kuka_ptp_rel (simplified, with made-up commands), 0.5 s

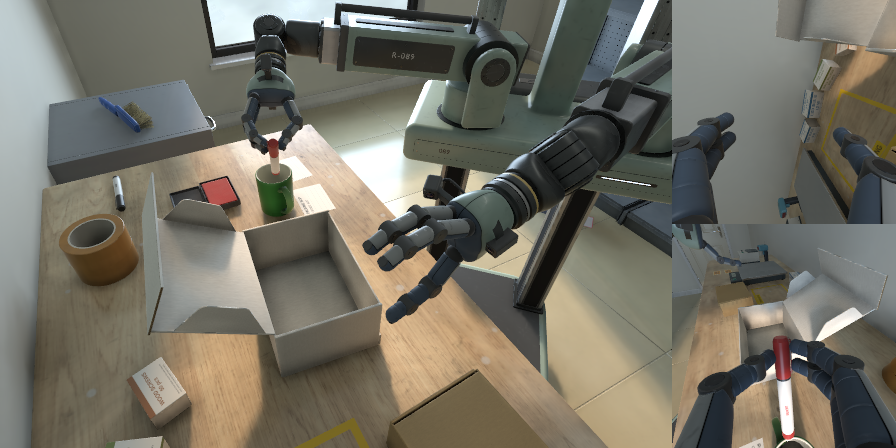R joints 71 96 16 62 -96 1, 391 -497 228, 81 34 -47, 41 -91 4, 14, tips 0 -17 145, 12 14 146, -12 15 146. L joints -27 95 96 32 -24 -31, 691 -212 283, 75 -61 -25, -22 13 -97, 109, tips 0 64 146, 12 -62 147, -12 -62 147. Torso joints 670. Camera 977 -175 619, -71 -24 -67, -32 95 -1

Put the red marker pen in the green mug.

R: PTP_REL {A1 6.46, A2 -4.98, A3 8.5, A4 8.64, A5 -2.36, A6 -2.88}
R: GRIP(0.0)
L: GRIP(109.1)
